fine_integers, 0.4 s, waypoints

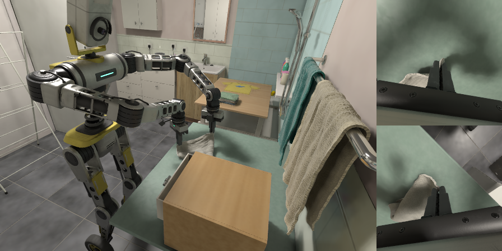R 396 133 885, 6 -1 -100, -80 59 -6, 3. L 529 280 915, 8 1 -100, 99 -11 7, 3. Base. Camera 735 -628 1466, -31 81 -50, 92 38 4
39589,13300,88548,-13921,27566,-559,297,52870,28020,91527,23058,20676,982,276,0,0,0

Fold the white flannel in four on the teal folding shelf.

39843,9685,97289,-16981,25616,91,0,48817,28007,97757,23151,20621,906,328,-2,47,10
